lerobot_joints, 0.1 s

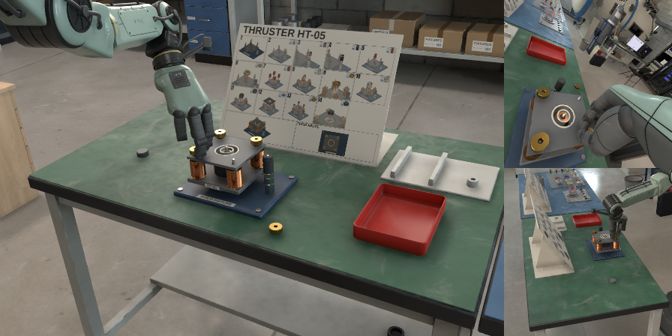R joints -30 40 41 -24 -109 140, 600 184 110, 3 0 -100, -37 -93 -1, 3, tips 26 48 146, 29 63 147, 9 78 150, -14 52 68. Torso joints 824. Base. Camera 19 -589 565, 60 64 -47, 71 -70 -5
{"j1.pos": -29.7, "j2.pos": 39.7, "j3.pos": 41.3, "j4.pos": -24.4, "j5.pos": -108.6, "j6.pos": 139.6, "grip.pos": 3, "thumb_x.pos": 26.1, "thumb_y.pos": 47.7, "thumb_z.pos": 146.0, "index_x.pos": 29.1, "index_y.pos": 62.5, "index_z.pos": 146.6, "middle_x.pos": 9.4, "middle_y.pos": 77.6, "middle_z.pos": 150.3, "ring_x.pos": -13.6, "ring_y.pos": 52.1, "ring_z.pos": 67.6, "t1.pos": 824.3, "forward.pos": 0.0, "left.pos": 0.0, "turn_left.pos": 0.0}

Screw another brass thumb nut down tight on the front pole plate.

{"j1.pos": -28.8, "j2.pos": 43.0, "j3.pos": 35.1, "j4.pos": -19.3, "j5.pos": -109.7, "j6.pos": 147.6, "grip.pos": 0, "thumb_x.pos": 22.7, "thumb_y.pos": 67.7, "thumb_z.pos": 137.4, "index_x.pos": 28.0, "index_y.pos": 57.6, "index_z.pos": 144.7, "middle_x.pos": 7.1, "middle_y.pos": 58.9, "middle_z.pos": 143.2, "ring_x.pos": -13.6, "ring_y.pos": 51.5, "ring_z.pos": 67.5, "t1.pos": 824.1, "forward.pos": 0.0, "left.pos": 0.0, "turn_left.pos": 0.0}
